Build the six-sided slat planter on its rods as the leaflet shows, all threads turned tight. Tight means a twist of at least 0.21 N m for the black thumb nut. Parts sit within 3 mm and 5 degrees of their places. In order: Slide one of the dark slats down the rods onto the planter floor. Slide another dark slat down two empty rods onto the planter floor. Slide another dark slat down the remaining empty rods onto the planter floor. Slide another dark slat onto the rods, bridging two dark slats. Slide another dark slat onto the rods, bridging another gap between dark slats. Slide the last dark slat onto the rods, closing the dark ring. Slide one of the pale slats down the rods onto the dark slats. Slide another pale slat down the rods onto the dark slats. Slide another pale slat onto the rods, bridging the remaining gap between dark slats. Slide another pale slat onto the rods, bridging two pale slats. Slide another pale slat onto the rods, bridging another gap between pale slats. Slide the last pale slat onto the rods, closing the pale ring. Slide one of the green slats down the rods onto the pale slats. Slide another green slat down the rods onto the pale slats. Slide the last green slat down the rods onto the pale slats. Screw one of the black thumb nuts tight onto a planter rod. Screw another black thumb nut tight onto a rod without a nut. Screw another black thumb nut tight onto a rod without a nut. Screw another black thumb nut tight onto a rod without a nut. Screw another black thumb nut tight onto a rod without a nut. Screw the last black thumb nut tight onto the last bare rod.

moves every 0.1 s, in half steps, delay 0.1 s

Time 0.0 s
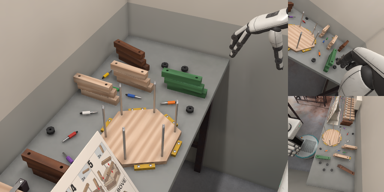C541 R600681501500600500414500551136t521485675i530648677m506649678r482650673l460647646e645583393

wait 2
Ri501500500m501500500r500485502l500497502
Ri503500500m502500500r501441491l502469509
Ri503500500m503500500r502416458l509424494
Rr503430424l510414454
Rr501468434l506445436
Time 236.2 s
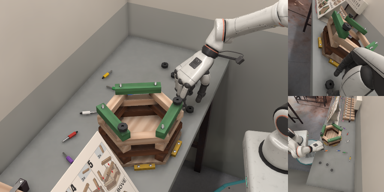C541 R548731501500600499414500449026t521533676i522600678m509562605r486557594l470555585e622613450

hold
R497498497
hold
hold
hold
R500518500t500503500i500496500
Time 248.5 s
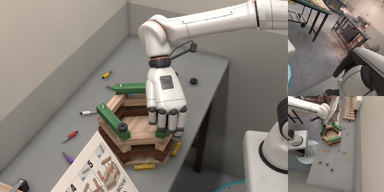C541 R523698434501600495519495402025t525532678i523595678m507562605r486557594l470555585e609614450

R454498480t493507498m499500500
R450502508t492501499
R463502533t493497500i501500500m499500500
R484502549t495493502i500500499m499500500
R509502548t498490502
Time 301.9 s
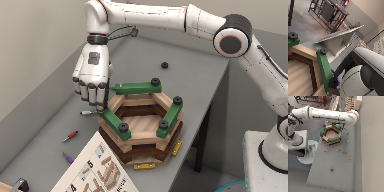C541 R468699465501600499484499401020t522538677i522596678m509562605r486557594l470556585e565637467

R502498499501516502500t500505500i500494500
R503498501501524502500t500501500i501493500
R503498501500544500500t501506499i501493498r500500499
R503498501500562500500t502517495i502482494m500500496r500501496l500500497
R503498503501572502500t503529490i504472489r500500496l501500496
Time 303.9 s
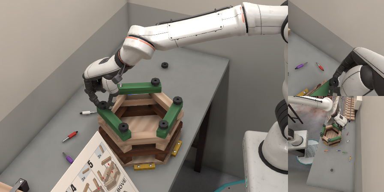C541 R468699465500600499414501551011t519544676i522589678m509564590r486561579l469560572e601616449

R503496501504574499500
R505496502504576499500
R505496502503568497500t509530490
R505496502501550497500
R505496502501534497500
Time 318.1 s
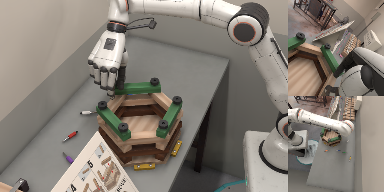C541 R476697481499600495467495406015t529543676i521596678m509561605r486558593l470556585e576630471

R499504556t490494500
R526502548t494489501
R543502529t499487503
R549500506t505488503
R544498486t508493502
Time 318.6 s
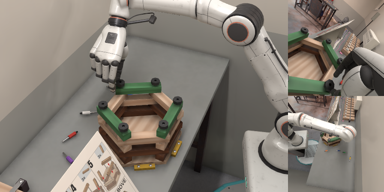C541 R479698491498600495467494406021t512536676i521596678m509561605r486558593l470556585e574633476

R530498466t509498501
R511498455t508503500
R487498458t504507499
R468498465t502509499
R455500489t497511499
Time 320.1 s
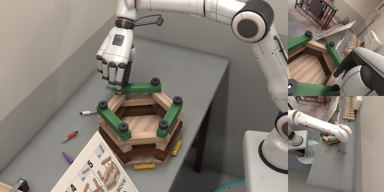C541 R484699487498600495467495406031t519527678i522596678m509561605r486558593l470556585e579629473

R520498497t507510499
R508496523t508515499
R493498539t508517498
R485502535505502496500t501509499
R485502518509500497500t498502500
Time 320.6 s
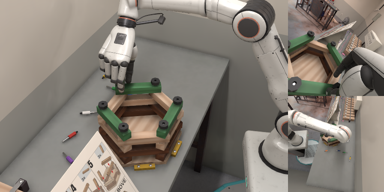C541 R485698491498600495467495406019t525538677i522596678m509561605r486558593l470556585e580629473

R485498506508500497500t497499500
R486498503
hold
Rt499499500
hold
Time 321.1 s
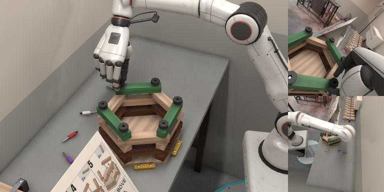C541 R481699493501600499467500406019t522538677i522596678m509561605r486558593l470556585e576632475

Rt499500500
hold
hold
R501498502
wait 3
R502498499500502500500t500505500i500494500
R502500499501506502500
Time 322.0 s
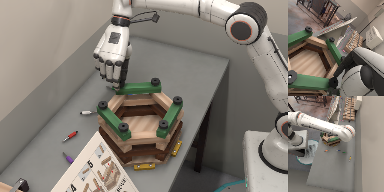C541 R481699493500600499467500406019t521538677i522596678m509561605r486558593l470556585e576632475

R503500501501514502500i500493500
R504498501500526500500t500504500i500493500
R504496499500546500500t501505499i501492498l500500499
R502498499501562502500t502516495i503481493m500500496r500500497l500500497
R503498501501570502500t504528491i505471489r500500496l501500496
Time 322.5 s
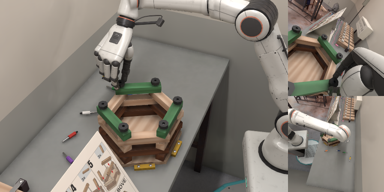C541 R481699493501600499443500418012t521542677i522590679m509562605r486557593l470556584e582627472

R504496501501574502500t504530489i505470488m500500495r500500496l501501496
R504496499501574502500i505469489m500500495r500500496l501501496
R504496499503572503500r500500496l501501497
R504496499503566503500m500500496r500501496l501501497
R504496499503562501500t503529490i506469488m500500496r500501496l500501497
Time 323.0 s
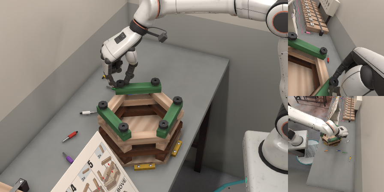C541 R481699493501600499404500472010t522544676i522589678m509562598r486557587l470557578e599618461

R502496499503556501500
R504496499503552501500m500500496r499501496l500501497
R503496497503550501500m500500496l500501497
R503496497502548499500
R501496497502548499500t505529490m500501497r500502498l500501498
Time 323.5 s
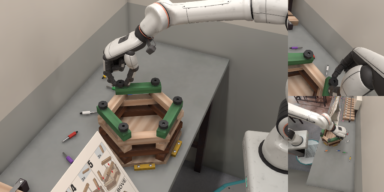C541 R482699493500600499402500521010t520544676i525589679m509562592r486559581l469559574e608614454

R501496497502548499500
R501496497502548499500
R501496497502550499500
R501496497502554499500t507529490m500501499r499501499
R501496497501560497500
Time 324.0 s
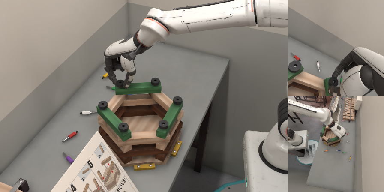C541 R482699493499600499423500563010t520544676i526589679m509563589r486560580l469560572e609614451

R499496498501566497500
R499496498501572497500
R499496498501572497500
R499496498501572497500
R497496499501572497500
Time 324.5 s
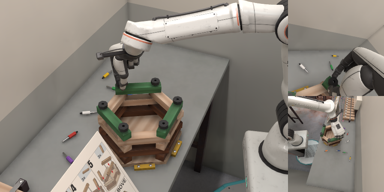C541 R482699494498600499476500597011t522544676i525589678m509564588r485561579l469560572e598617451

R497496499501574497500
R498496501499572498500
R498496501499572498500t507530490
R498494501499572498500
R499494503499570498500
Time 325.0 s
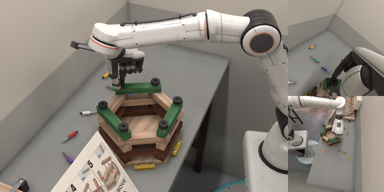C541 R482699493499600500542500591011t522544676i525589678m509564588r485561579l469560572e578626451

R501494504499568498500
R501496502499550498500
hold
R501496502498506501500t508530489i501470488
hold
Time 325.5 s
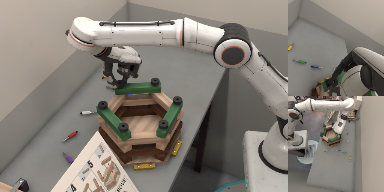C541 R482699493500600500576500566011t522544676i525588678m509564588r485561579l469560572e562638454

Rt508529490i503471489
R503494501t503514496i503486496
Rt499500500i502500500
R501492502t498499500i501501500
Rt498499500i501501500
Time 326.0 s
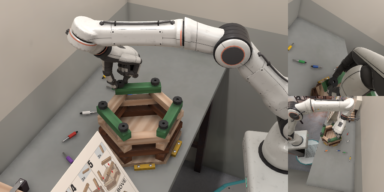C541 R481699493500600500576500565014t523542677i523590679m509564588r485561579l469560572e562638455

R503496501t500499500i501502500
Rt500497500i501503500
Ri500503500
Ri500501500
Rt500496500i499504500m500498507r501498506l500498505
R502496499t500497500i498503500m500497510r501498505l500498504
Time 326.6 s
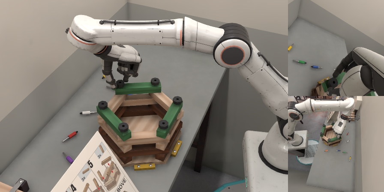C541 R481698493499600500576501565019t522539677i524594679m509564588r485561579l469560572e562638455

R503496501500482500500m500498512r501497510l500497508
R503500501500458500500m500500509r500499506l500500505
R504500499500440500500i499501500m499501506r499500505l500501504
R502498499500426500500r499500503l501500502
R502496499501420502500m500500502r500500503l501500502
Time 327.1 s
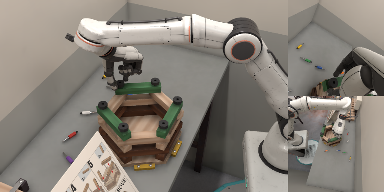C541 R482699494500600499556500583022t521536677i522597679m509562603r486558590l468557581e570631453

R502498499501416502500
R504498499501414504500r500499502l501499502
R504498499501412504500m500500501
R504496499499412503500
R502496499499414503500l500499501
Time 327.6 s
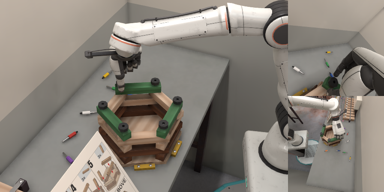C541 R482699494501600500480500598023t521536677i522598679m509561605r486557594l470556584e593618451

R503496501499418504500
R503496501499432504500
R503496501499454504500
R503498503501478504500
R503498501
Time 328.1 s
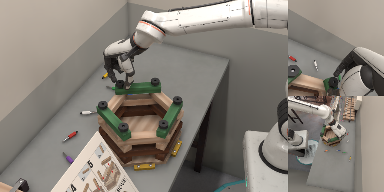C541 R481699493501600500424501565022t521536677i522598679m509561605r486557594l469555584e607614451

hold
hold
R503498501498502501500t500505500i500493499
R503498501498506501500
R502498499500514500500t500505500
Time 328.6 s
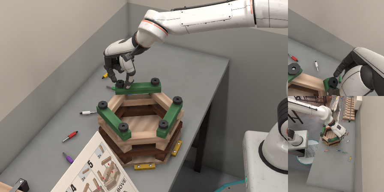C541 R482699493500600500424500564019t522538677i522594678m509561605r486557594l469555584e608614451

R502500499500526500500t500504500i500496500
R502500499500544500500t500504500
R500500500500562500500t499504500i499501500
R500498500502570499500t500505499i500494499
R500500500501572497500t503516495i502483495m500500496r500501497l501501497
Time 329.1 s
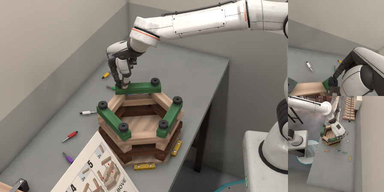C541 R482699494499600499454500589013t520542677i522592678m509561605r486557594l469555584e603615451

R500500500501572497500t506527491i505472491r500500496l501501496
R499500498501574497500t508531489i505472489m500500495r500500496
R499498498499572498500t510532489i504472489m500500495r500500496l501501496
R500498500499572498500t512532490r500500496
R500498500499572498500t515531490m500500496r500501496l501501497
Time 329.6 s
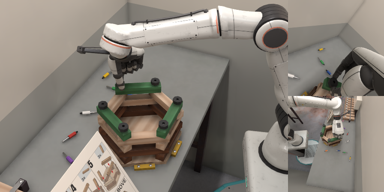C541 R482699494499600500519500598009t513544676i523587677m509562599r486557588l470557579e585622451

R500498500499572498500i504474490m500500496r500501496l500501497
R500498500499572498500t517532489m500500496r500501496l500501497
R502498499497568499500t517532489m500500496r500501496l500501497
R502498499497544499500t518532489m500500496r499501496l500501497
R502498499497520499500
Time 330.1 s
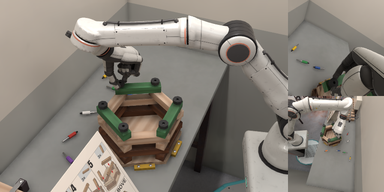C541 R481699494499600501573500569009t513544676i522587677m510562593r486558582l470559574e565635454

R504498499500492500500t519531489m500501497r499502498l500501498
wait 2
Rt518532489i504474491m500501500r500502499
R503498501
Rt512520495i502484495r500501500
R503496501t502503499i501497499m500499500r500499500
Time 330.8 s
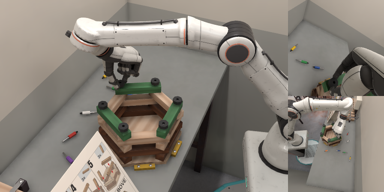C541 R481699494499600501571500571010t515544676i522588678m510564589r486561579l469560572e564636454

Rt500499500i500501500
R503496501t500499500i500501500
Rt501499500i500502500
Rt501498500i500502500
Rt501498499i500502499
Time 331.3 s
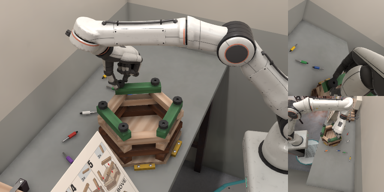C541 R481698494499600501571500570014t514541676i522591678m510563589r486560579l469560572e564636454

R503490501t501496500i500503500m500500501r500500501l500500501
R504470501t503493500i499507500m500499508r500497504l500499502
R513442495t504494501m499499511r500498508l501497507
R536410489t504496501m499500512r500499506l502495507
R556400484t503499500i500502500r500499504l501498507
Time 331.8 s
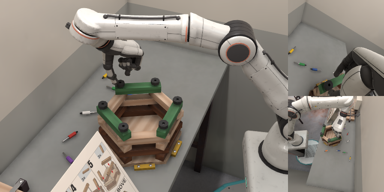C541 R483689493499600501572500570024t518534676i521598678m509561598r486558585l469557577e565635454

R569412479t502500500m500500503r500500503l500500504
R565444480497500499500m500500503r500500503l500501504
R546486487r500500503
R527514492499502496500t501500500r500500503
Rr500500503l501499501
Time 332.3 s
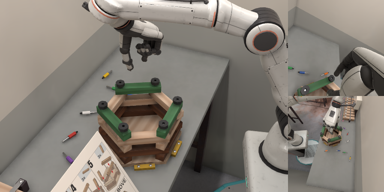C541 R497674489498600500571501570026t521533676i522600678m509561605r486557591l469556583e580625452

R504504501499500498500r500500503
hold
hold
hold
hold
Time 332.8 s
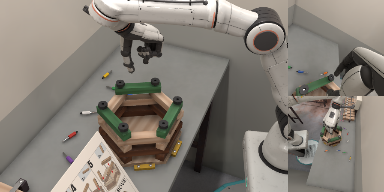C541 R498676488499600500572501570026t521533676i522600678m509561605r486557594l470555584e580624451

hold
hold
hold
hold
hold
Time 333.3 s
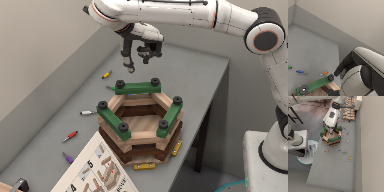C541 R498676488499600500572501570026t521533676i522600678m509561605r486557594l470555584e580624451

done
